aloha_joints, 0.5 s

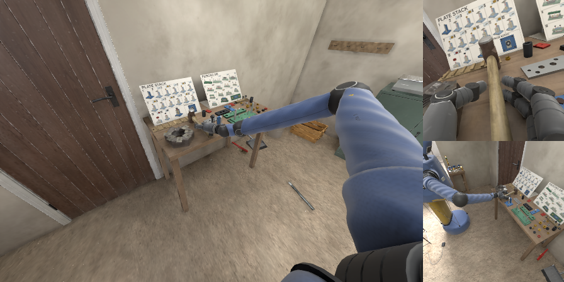R joints 97 45 -127 102 11 -29 -149, 998 -154 840, 85 41 -33, 29 -89 -36, 28, tips 0 -25 174, 15 26 176, -15 26 176. Torso joints 553. Base. Head -14 38. Camera 140 -27 1381, 76 -19 -62, -24 -97 0
[1.697, 0.785, -2.209, 1.788, 0.192, -0.500, -2.602, 0.18, 0.000, -0.025, 0.174, 0.015, 0.026, 0.176, -0.015, 0.026, 0.176, 0.553, 0.000, 0.000, 0.000, -0.243, 0.663]

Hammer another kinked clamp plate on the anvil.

[1.697, 0.785, -2.209, 1.788, 0.192, -0.500, -2.602, 0.23, 0.000, -0.029, 0.177, 0.015, 0.028, 0.178, -0.015, 0.028, 0.178, 0.553, 0.000, 0.000, 0.000, -0.243, 0.664]
